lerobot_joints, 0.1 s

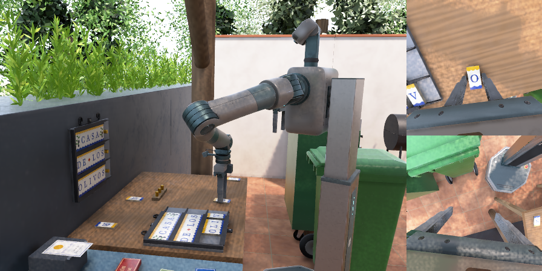R joints 90 88 -94 142 -93 87 -126, 345 -415 1036, 0 0 -100, 0 100 0, 128. L joints 64 68 -111 137 48 -69 -84, 316 328 822, 0 -1 -100, 28 -96 0, 46. Torso joints 798. Base. Camera -401 1556 1367, 55 -82 -18, -83 -56 1
{"right_j1.pos": 90.4, "right_j2.pos": 88.2, "right_j3.pos": -94.2, "right_j4.pos": 141.7, "right_j5.pos": -93.1, "right_j6.pos": 87.3, "right_j7.pos": -126.3, "right_grip.pos": 100, "left_j1.pos": 64.3, "left_j2.pos": 68.2, "left_j3.pos": -111.4, "left_j4.pos": 137.4, "left_j5.pos": 48.0, "left_j6.pos": -68.8, "left_j7.pos": -84.4, "left_grip.pos": 36, "t1.pos": 798.1, "forward.pos": 0.0, "left.pos": 0.0, "turn_left.pos": 0.0}

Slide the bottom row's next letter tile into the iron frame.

{"right_j1.pos": 90.4, "right_j2.pos": 88.2, "right_j3.pos": -94.2, "right_j4.pos": 141.7, "right_j5.pos": -93.1, "right_j6.pos": 87.3, "right_j7.pos": -126.3, "right_grip.pos": 100, "left_j1.pos": 63.6, "left_j2.pos": 67.9, "left_j3.pos": -111.6, "left_j4.pos": 136.8, "left_j5.pos": 47.1, "left_j6.pos": -68.2, "left_j7.pos": -84.2, "left_grip.pos": 36, "t1.pos": 798.1, "forward.pos": -0.1, "left.pos": 0.0, "turn_left.pos": 0.0}
